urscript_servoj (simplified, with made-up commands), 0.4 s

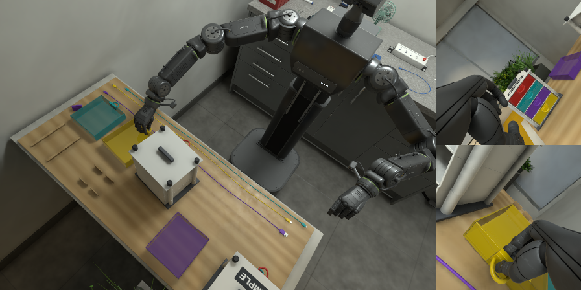R joints 75 46 -98 44 114 -24 -22, 692 -421 50, 16 2 -99, 98 13 16, 4, tips 15 29 105, 18 46 107, 3 45 105, -12 42 103, -23 41 91. L joints 45 69 -38 109 51 -40 20, 601 315 257, 51 -3 -86, -81 32 -49, 15, tips 14 -20 90, 14 -59 91, 5 -37 62, -8 -34 55, -18 -33 50. Torso joints 799. Base. Camera 1065 98 1010, -47 -22 -85, -61 78 14
right: servoj([1.3006, 0.7965, -1.7117, 0.7645, 1.9813, -0.4156, -0.3913])
right: rq_move(244)
right: set_thumb([0.015, 0.029, 0.105])
right: set_index([0.018, 0.046, 0.107])
right: set_middle([0.003, 0.045, 0.105])
right: set_ring([-0.012, 0.042, 0.103])
right: set_little([-0.023, 0.041, 0.091])
left: servoj([0.7826, 1.2085, -0.6693, 1.9091, 0.8961, -0.6904, 0.3574])
left: rq_move(207)
left: set_thumb([0.014, -0.020, 0.090])
left: set_index([0.014, -0.059, 0.091])
left: set_middle([0.005, -0.037, 0.062])
left: set_ring([-0.008, -0.034, 0.055])
left: set_little([-0.018, -0.033, 0.050])
set_torso([0.799])
set_base([0.000, 0.000, 0.0000])

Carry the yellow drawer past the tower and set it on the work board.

right: servoj([1.3586, 0.8843, -1.7209, 0.9013, 1.9685, -0.3878, -0.3858])
right: rq_move(255)
right: set_thumb([0.016, 0.066, 0.084])
right: set_index([0.015, 0.021, 0.094])
right: set_middle([0.004, 0.038, 0.101])
right: set_ring([-0.009, 0.034, 0.099])
left: servoj([0.7805, 1.2082, -0.6697, 1.9084, 0.8936, -0.6885, 0.3583])
left: set_thumb([0.015, -0.019, 0.091])
left: set_index([0.015, -0.059, 0.091])
set_torso([0.800])
set_base([0.000, 0.000, -0.0002])
